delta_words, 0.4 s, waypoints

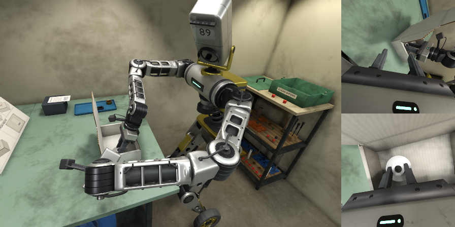R -192 555 578, -41 90 -17, -37 0 93, 31. L -188 450 389, -29 64 71, 41 -59 70, 56. Base. Camera 599, 4 52 85, 100 -7 0

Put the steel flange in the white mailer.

R left 1 down 17 away 1 tipaway 0 open 15 L right 0 B500500500
